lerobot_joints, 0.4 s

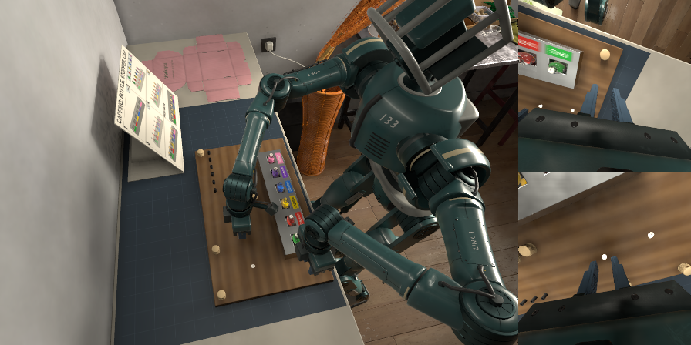R joints 92 -11 -106 55 -79 77 -110, 498 103 60, 0 0 -100, 11 99 0, 24. L joints 117 66 -123 129 -86 77 -116, 348 260 106, 0 0 -100, -8 100 0, 24. Torso joints 370. Base. Camera 551 572 914, -14 -61 -78, -98 22 0
{"right_j1.pos": 91.9, "right_j2.pos": -10.7, "right_j3.pos": -106.4, "right_j4.pos": 54.8, "right_j5.pos": -78.6, "right_j6.pos": 77.4, "right_j7.pos": -109.7, "right_grip.pos": 22, "left_j1.pos": 117.1, "left_j2.pos": 65.5, "left_j3.pos": -122.9, "left_j4.pos": 128.9, "left_j5.pos": -86.5, "left_j6.pos": 76.7, "left_j7.pos": -115.7, "left_grip.pos": 22, "t1.pos": 369.6, "forward.pos": 0.0, "left.pos": 0.0, "turn_left.pos": 0.0}

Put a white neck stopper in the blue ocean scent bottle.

{"right_j1.pos": 88.8, "right_j2.pos": -11.4, "right_j3.pos": -107.9, "right_j4.pos": 53.2, "right_j5.pos": -80.1, "right_j6.pos": 75.1, "right_j7.pos": -110.2, "right_grip.pos": 22, "left_j1.pos": 117.1, "left_j2.pos": 65.5, "left_j3.pos": -122.9, "left_j4.pos": 128.9, "left_j5.pos": -86.5, "left_j6.pos": 76.7, "left_j7.pos": -115.7, "left_grip.pos": 22, "t1.pos": 369.6, "forward.pos": -0.1, "left.pos": -0.1, "turn_left.pos": 0.0}
